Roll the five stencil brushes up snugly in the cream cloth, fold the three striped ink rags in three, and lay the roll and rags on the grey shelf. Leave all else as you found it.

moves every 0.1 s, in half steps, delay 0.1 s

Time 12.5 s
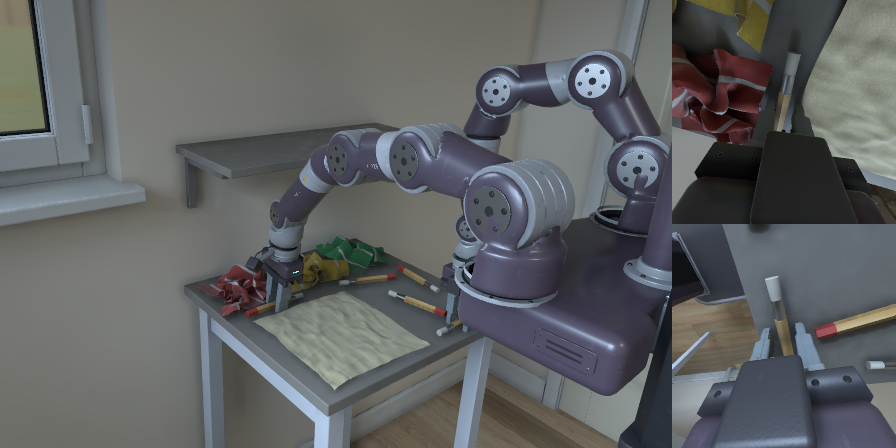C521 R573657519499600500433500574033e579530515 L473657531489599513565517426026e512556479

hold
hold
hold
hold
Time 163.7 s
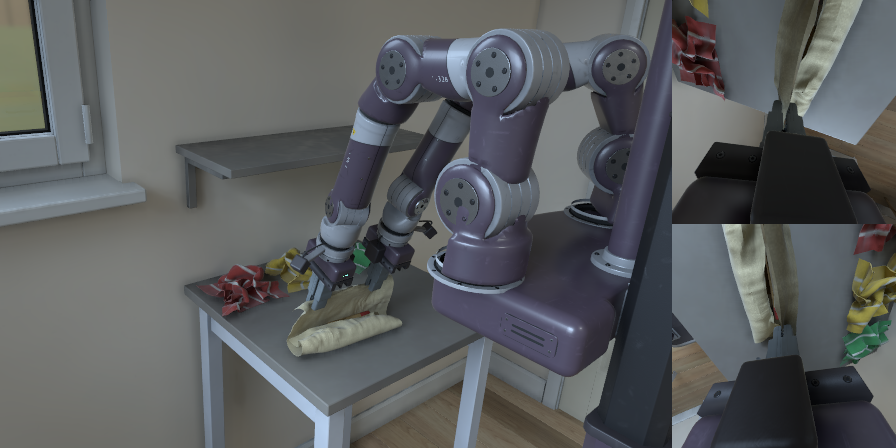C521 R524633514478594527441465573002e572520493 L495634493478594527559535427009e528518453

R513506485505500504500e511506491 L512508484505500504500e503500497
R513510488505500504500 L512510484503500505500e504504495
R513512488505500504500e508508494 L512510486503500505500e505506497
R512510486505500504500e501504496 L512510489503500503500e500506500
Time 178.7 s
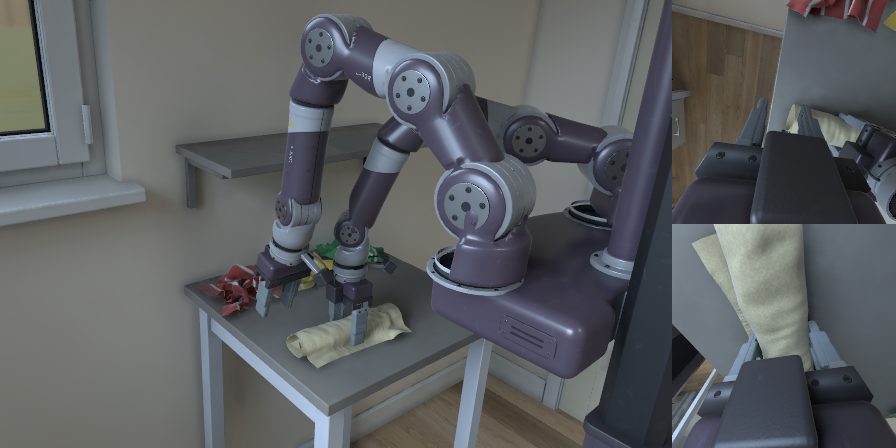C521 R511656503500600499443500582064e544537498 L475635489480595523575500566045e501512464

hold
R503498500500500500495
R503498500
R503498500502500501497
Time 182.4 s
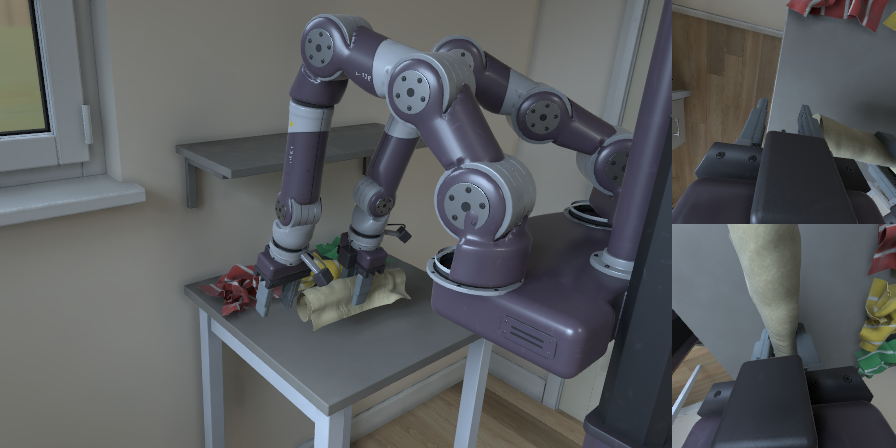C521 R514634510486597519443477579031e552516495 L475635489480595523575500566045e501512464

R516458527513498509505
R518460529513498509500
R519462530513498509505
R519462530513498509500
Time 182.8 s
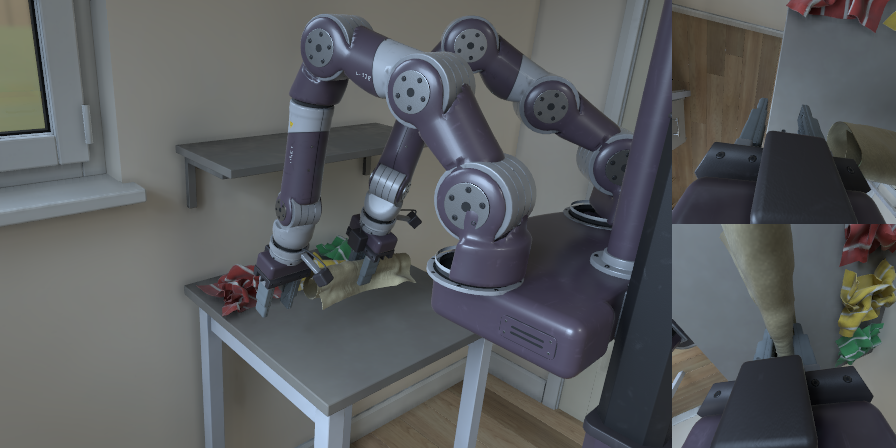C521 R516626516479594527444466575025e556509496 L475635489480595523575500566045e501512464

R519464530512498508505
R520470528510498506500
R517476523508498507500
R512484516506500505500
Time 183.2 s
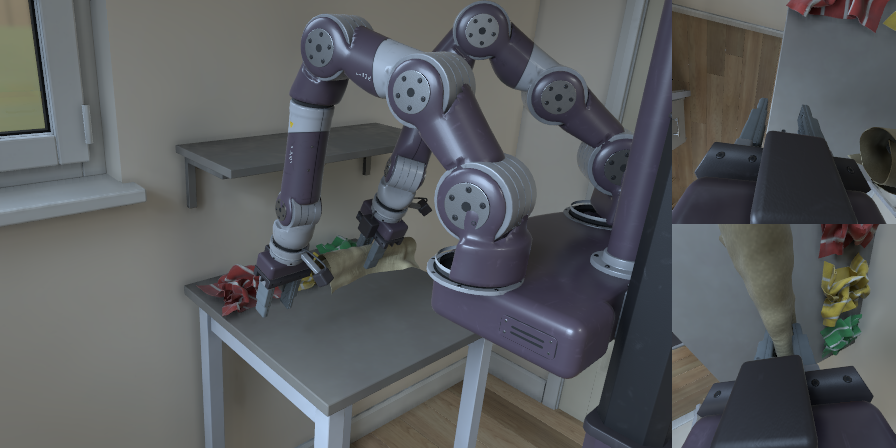C521 R520620522474591533444458571025e561504497 L475635489480595523575500566045e501512464

R506492508
hold
hold
hold
hold
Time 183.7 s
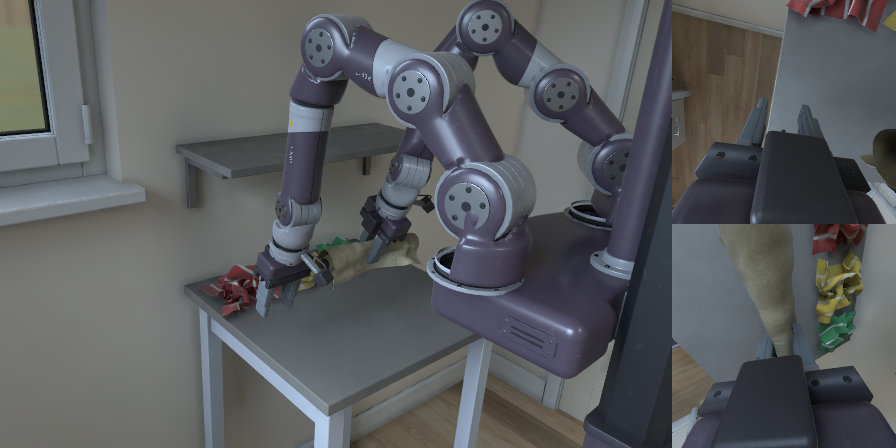C521 R520619523473590535445456571025e561503498 L475635489480595523575500566045e501512464

R507488504
R512476508
R515462513502500501500
R520450517
R523442522503500503500
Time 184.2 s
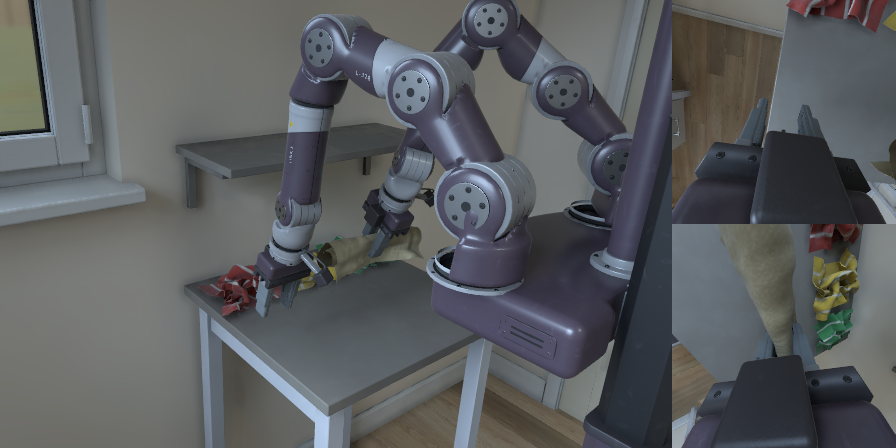C521 R522614525473589535445455571025e566498498 L475635489480595523575500566045e501512464

R525436527
R523436528504500501500
R521436531504500501500
R521438531504500501500
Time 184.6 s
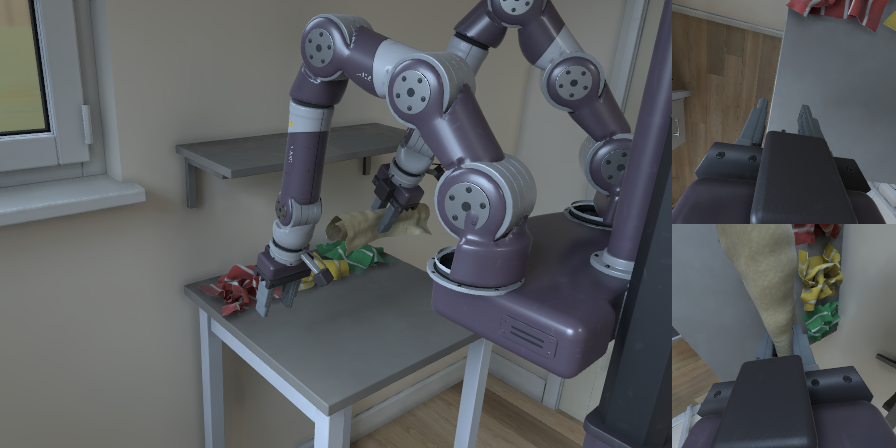C521 R526601530471588537446453570025e577489499 L475635489480595523575500566045e501512464

R519436533503500503500
R521438531503500503500
R519438533503500503500
R518438534504500501500
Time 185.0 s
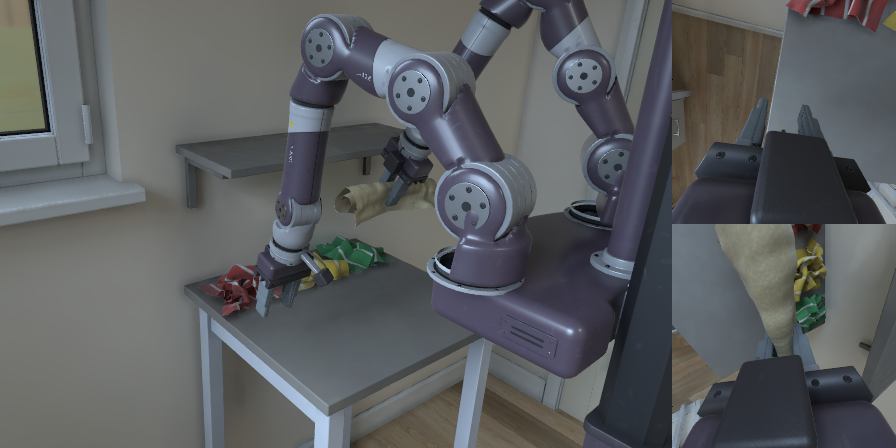C521 R530588537469587539446451569025e589482499 L475635489480595523575500566045e501512464

R517436536504500501500
R515432537503500503500
R514430539503498503500
R511430542504498501500
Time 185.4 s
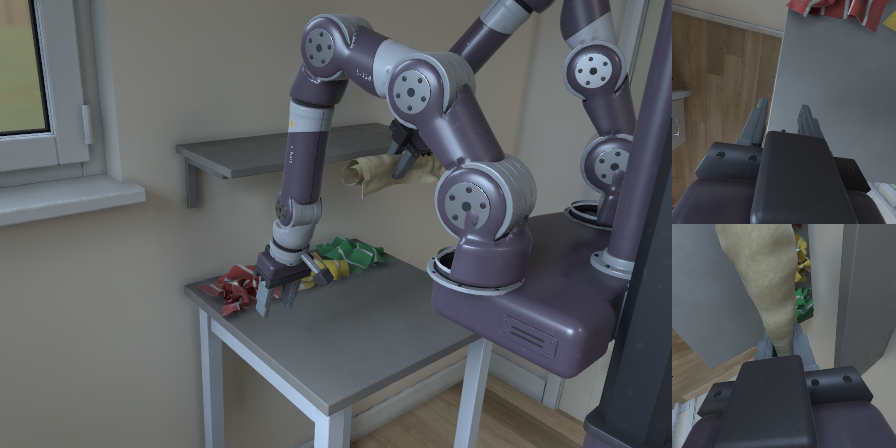C521 R533575545468586540447448568025e599478498 L475635489480595523575500566045e501512464

R512432545504498501500
R510438546503500503500
R508444546503500503500
R505452549504498501500
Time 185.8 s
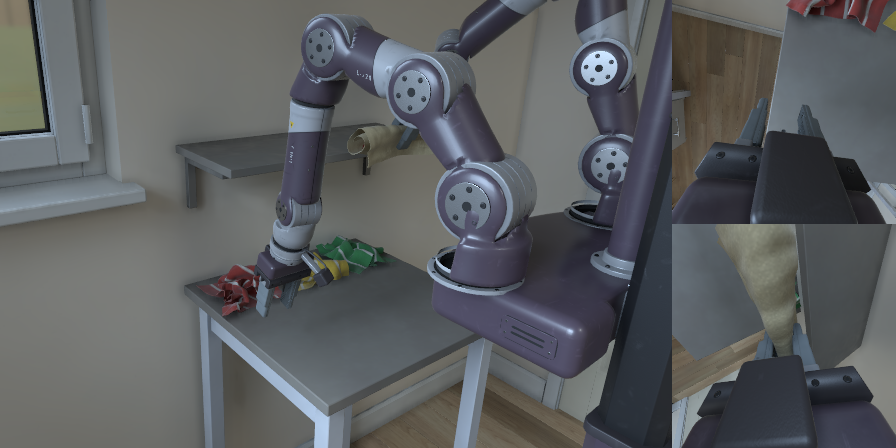C521 R535562554466584542447446566025e604477498 L475635489480595523575500566045e501512464

R504462551506498502500
R501472554
R497478556505500504500
R494482561
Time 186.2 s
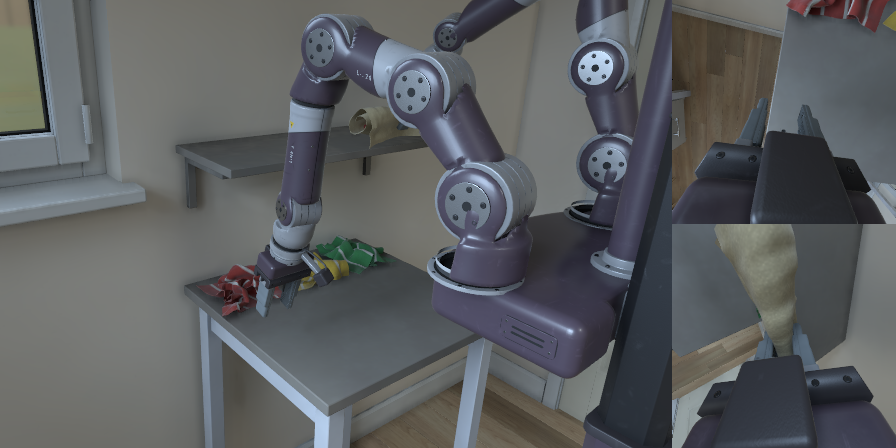C521 R535555565465583543447444564025e604478501 L475635489480595523575500566045e501512464

R490484566505498504500
R487486570505498504500
R482486572505500504500
R480488572505500504500
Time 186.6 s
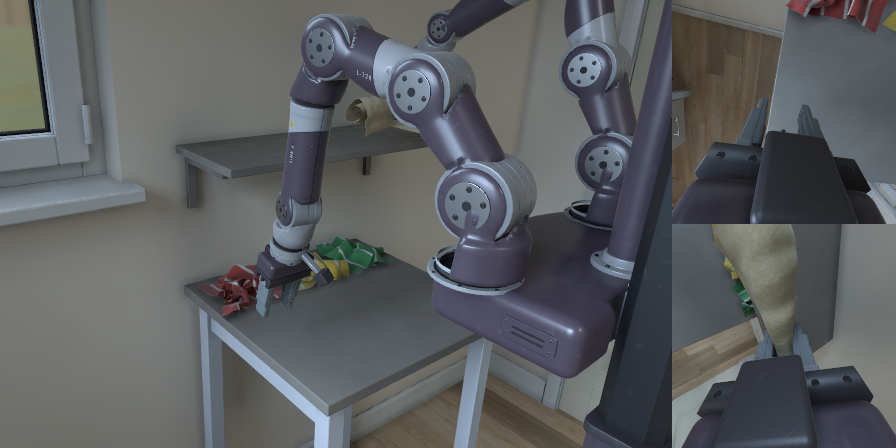C521 R532552580463581545448442562025e599481509 L475635489480595523575500566045e501512464

R477490573
R477492570506500502500
R475494568506500502500
R473498564505500504500
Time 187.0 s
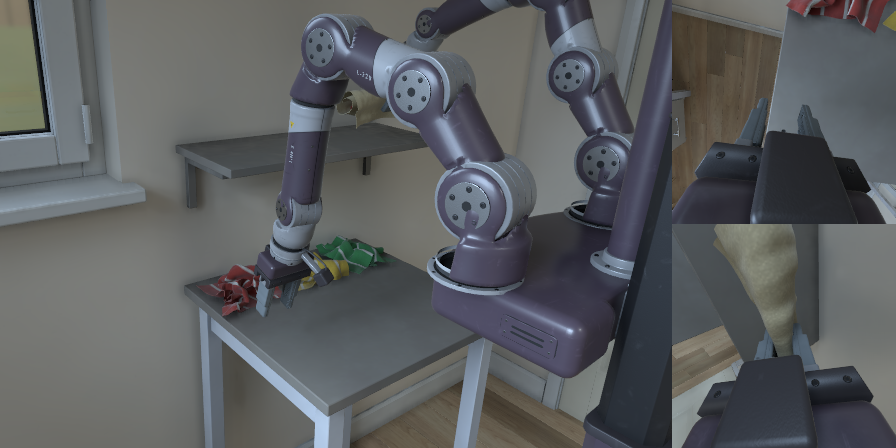C521 R527550595462580546448440561025e593487519 L475635489480595523575500566045e501512464

R472502563505500504500
R470510559505500504500
R470516559
R471520554503500503500
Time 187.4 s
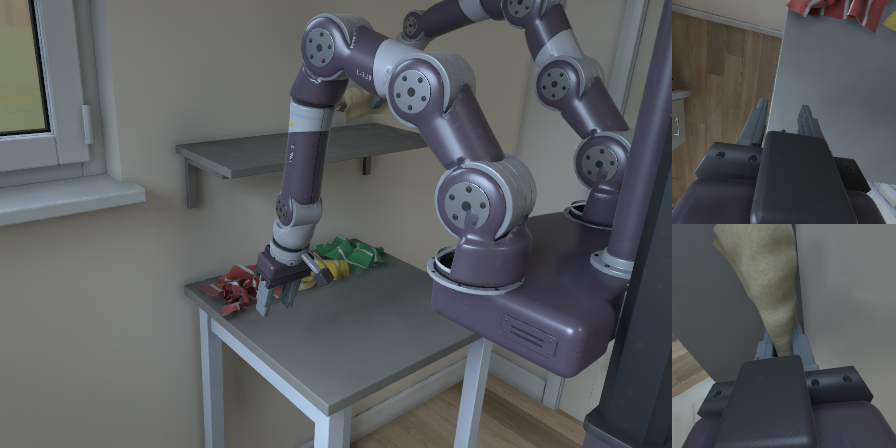C521 R522551606460578548449438560025e588493526 L475635489480595523575500566045e501512464

R471520549
R477516536503500503500
R484512521503500503505
R492504509
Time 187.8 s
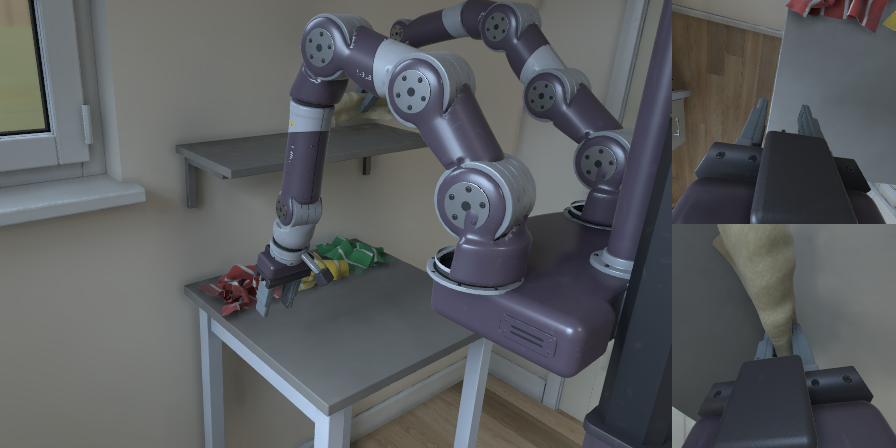C521 R516556618459577548450437559024e582505536 L475635489480595523575500566045e501512464

hold
hold
hold
hold
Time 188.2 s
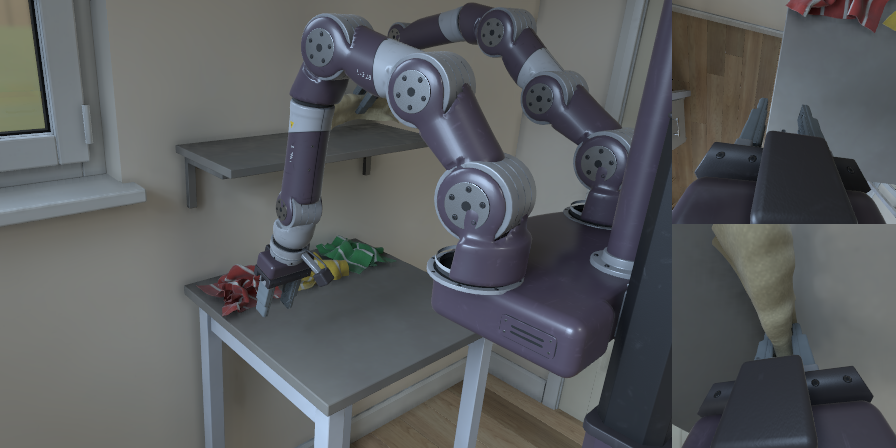C521 R515557618459577549450436558024e582506536 L475635489480595523575500566045e501512464

hold
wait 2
R501496496
hold
hold
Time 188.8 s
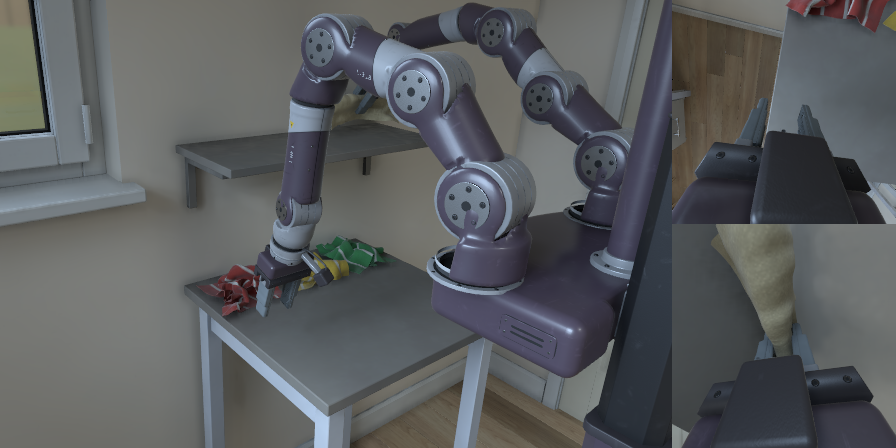C521 R515557618459577549450436558024e582506536 L475635489480595523575500566045e501512464

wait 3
R504500498
R504504498
R504508498502502501500
R504508498
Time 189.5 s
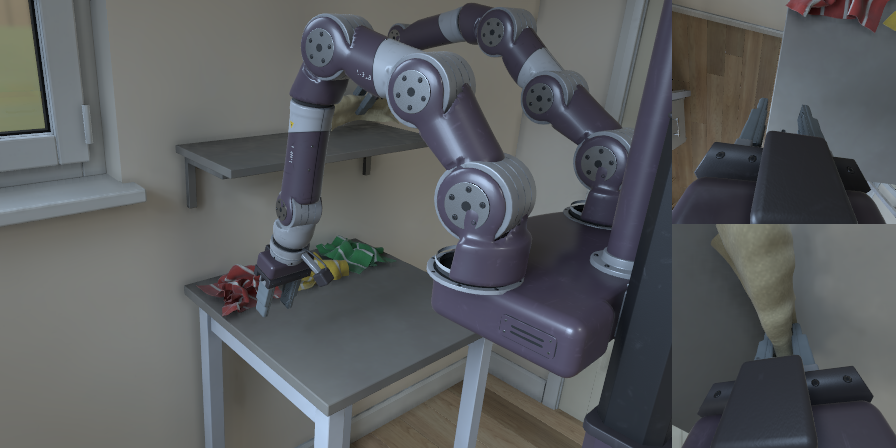C521 R515558618459577549451436559024e582506536 L475635489480595523575500566045e501512464

R503508497
R504508495
R504508495502500501500
R505508497
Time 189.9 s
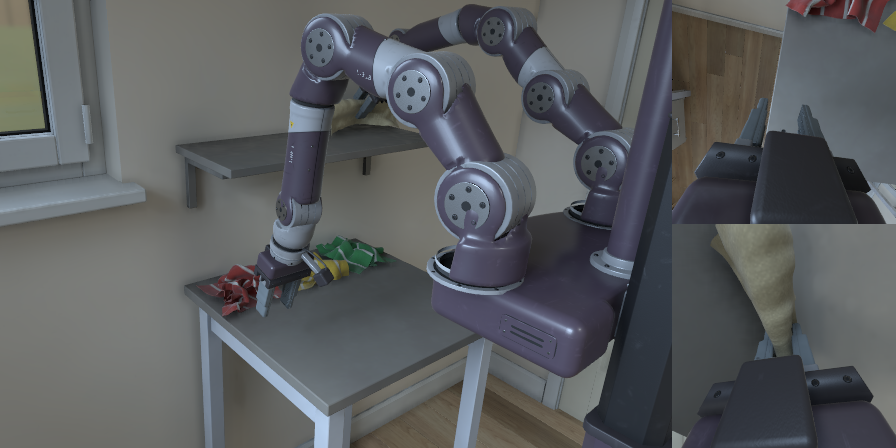C521 R515560618459576550451435558024e582505535 L475635489480595523575500566045e501512464

R505510497502500501500
R505508497
R505508494502500501500
R507506492503500503500
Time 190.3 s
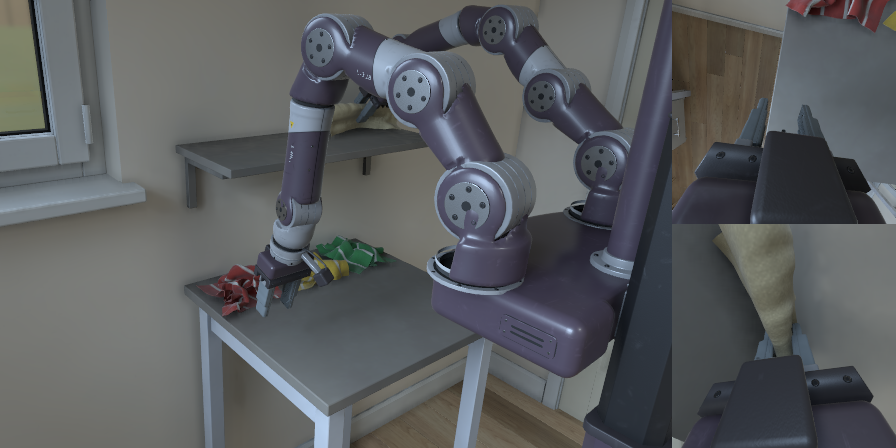C521 R516563618458575551452434558024e583504535 L475635489480595523575500566045e501512464

R508506491
R508504491
R507504492502500501500
R507506492
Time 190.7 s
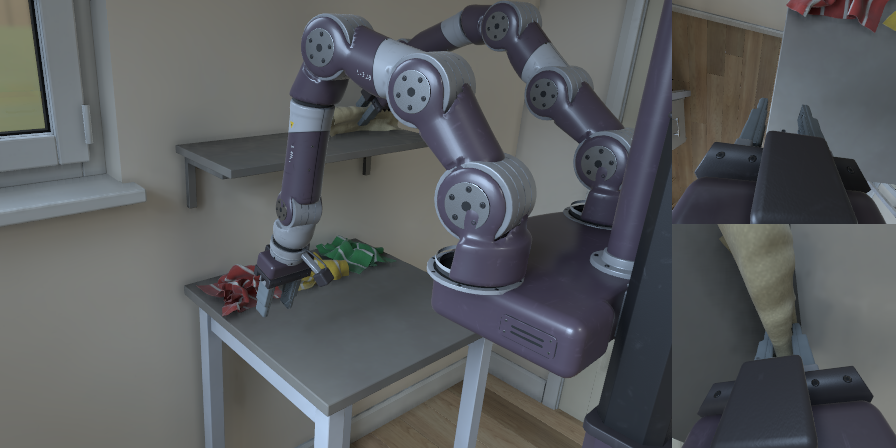C521 R517564616457574552452433557024e583502534 L475635489480595523575500566045e501512464

R507506492502500501500
R507508492
R507508492502500501500
R501498498500500500500
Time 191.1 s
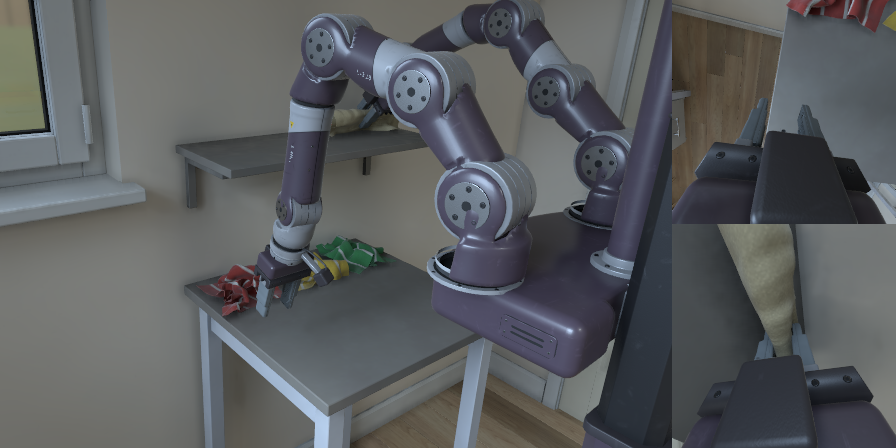C521 R518565615456572553453431555024e584501533 L475635489480595523575500566045e501512464

hold
hold
hold
hold
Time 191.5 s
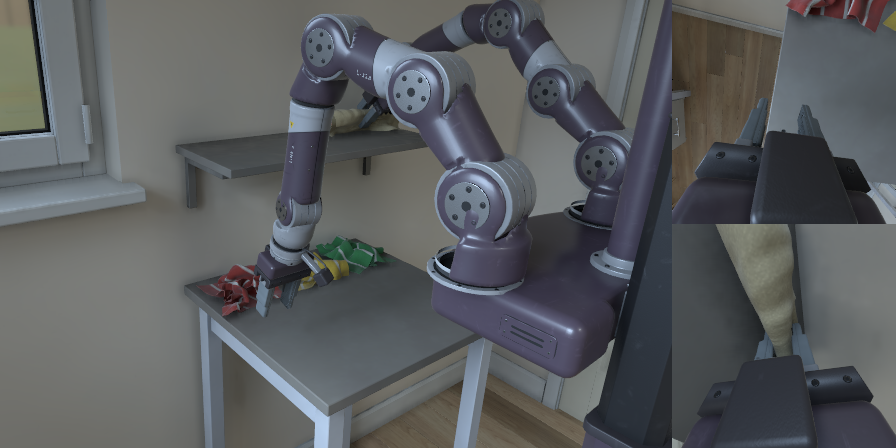C521 R518565616457573553453432556024e584502533 L475635489480595523575500566045e501512464

hold
hold
R503498500500500503500
R503498500502500504500
R501500498505500504500
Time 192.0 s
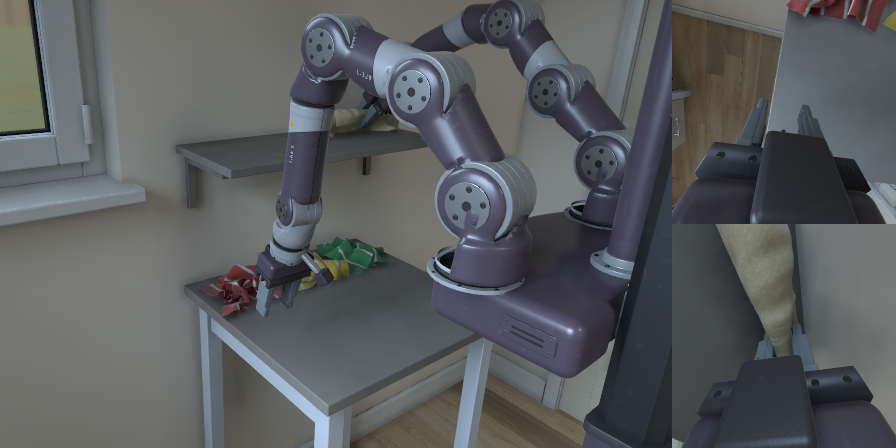C521 R518565616456572553454431556024e584501533 L475635489480595523575500566045e501512464

R503500497505500504500
R503500497506500505500
R503500497508500507500
R503500497508500507500
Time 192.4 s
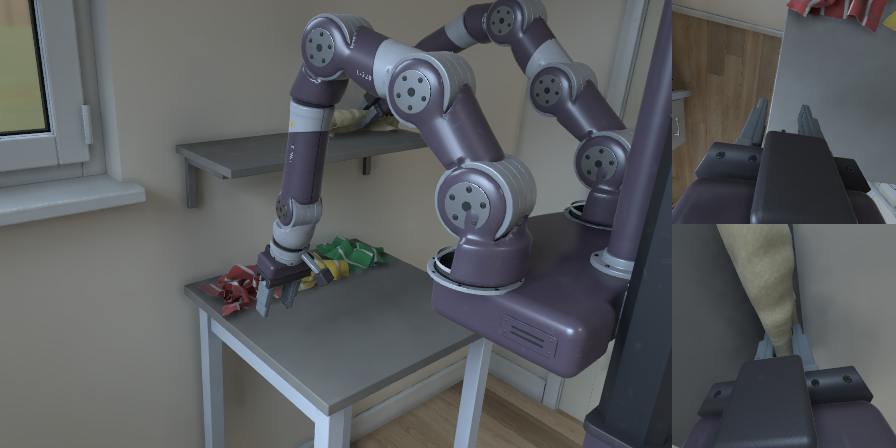C521 R518565615453569556456427553024e585500532 L475635489480595523575500566045e501512464

R503500497508500507500
R501500498506500505500
R501500498506500505500
R503500500505500504500
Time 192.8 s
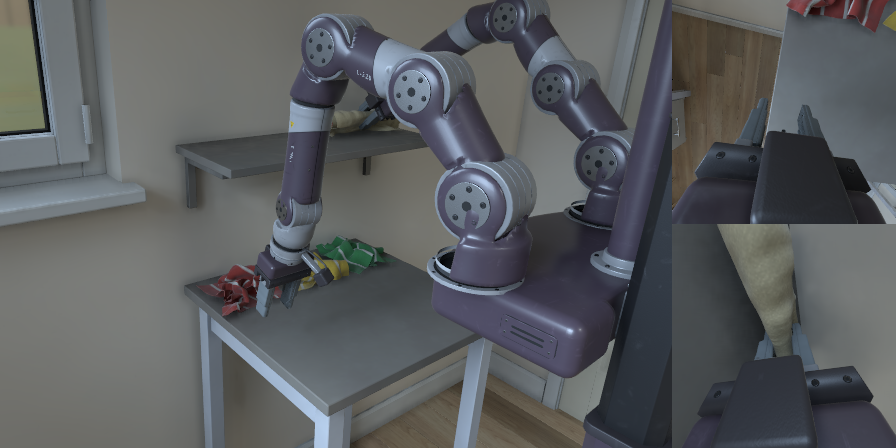C521 R518565615451564559459423549024e586499532 L475635489480595523575500566045e501512464

R504500498503500503500
R504500498502500501500
hold
hold
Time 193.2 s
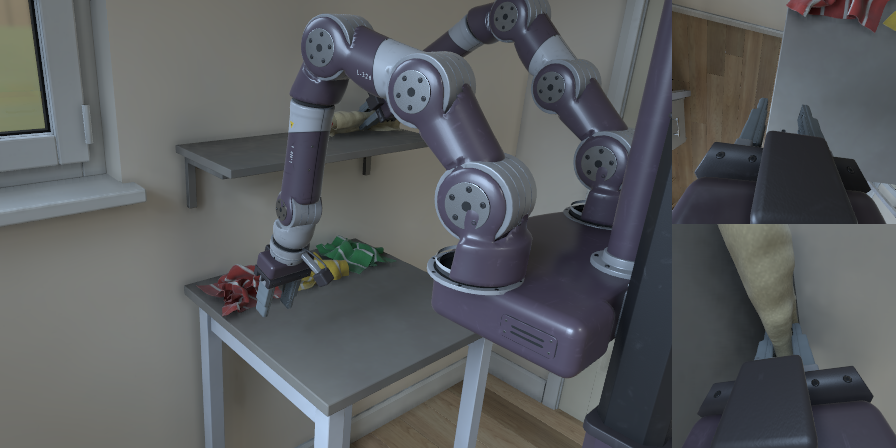C521 R518565615449562561461421547024e586499531 L475635489480595523575500566045e501512464

hold
hold
hold
hold
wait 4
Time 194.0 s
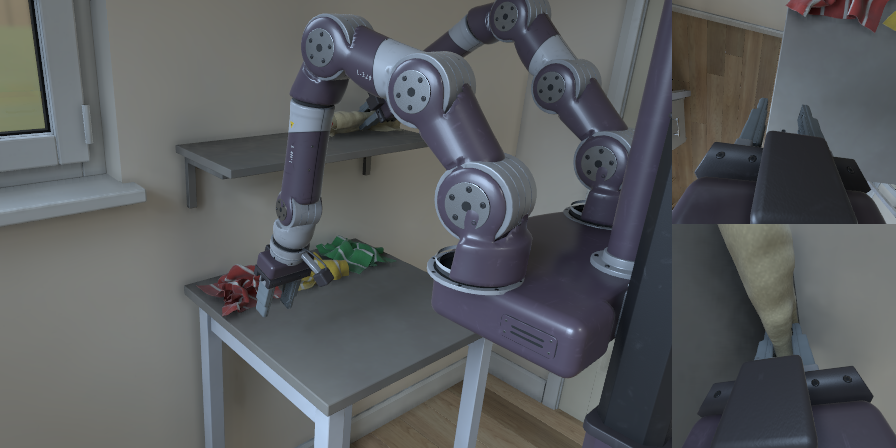C521 R518565615449561561461421547024e586499531 L475635489480595523575500566045e501512464

hold
R503500500500500500508
hold
R503500500500500500510
hold
R503496500500500500495
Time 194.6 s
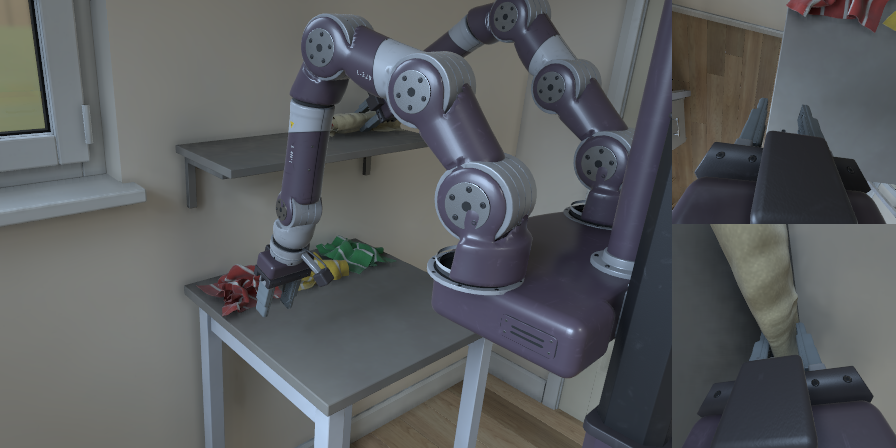C521 R518566615450562561461421547034e586499532 L475635489480595523575500566045e501512464

R503496497
hold
hold
R503498500502500501504
